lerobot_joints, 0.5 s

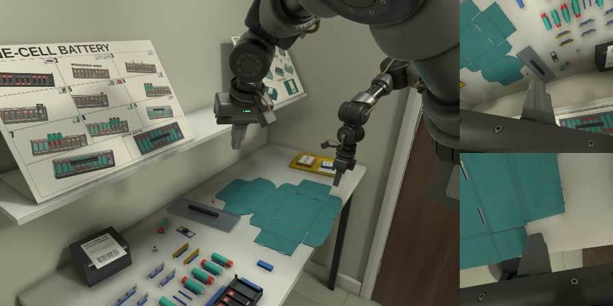R joints 94 15 -124 103 -54 -9 -23, 497 -133 51, 10 3 -99, 31 -95 0, 0. L joints -7 126 11 123 -49 20 117, 450 435 375, 35 -14 -92, 45 89 4, 0. Torso joints 773. Base. Camera -9 839 613, 70 -59 -39, -64 -77 0
{"right_j1.pos": 93.8, "right_j2.pos": 15.2, "right_j3.pos": -124.4, "right_j4.pos": 102.8, "right_j5.pos": -54.2, "right_j6.pos": -8.9, "right_j7.pos": -23.1, "right_grip.pos": 0, "left_j1.pos": -6.8, "left_j2.pos": 125.7, "left_j3.pos": 11.5, "left_j4.pos": 123.0, "left_j5.pos": -49.1, "left_j6.pos": 20.3, "left_j7.pos": 116.7, "left_grip.pos": 0, "t1.pos": 772.9, "forward.pos": 0.0, "left.pos": 0.0, "turn_left.pos": 0.0}

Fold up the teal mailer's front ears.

{"right_j1.pos": 93.8, "right_j2.pos": 15.3, "right_j3.pos": -124.4, "right_j4.pos": 102.8, "right_j5.pos": -54.2, "right_j6.pos": -8.9, "right_j7.pos": -23.1, "right_grip.pos": 0, "left_j1.pos": 7.5, "left_j2.pos": 117.7, "left_j3.pos": -2.5, "left_j4.pos": 132.7, "left_j5.pos": -37.6, "left_j6.pos": 11.1, "left_j7.pos": 102.8, "left_grip.pos": 0, "t1.pos": 772.7, "forward.pos": 0.0, "left.pos": 0.0, "turn_left.pos": 0.0}
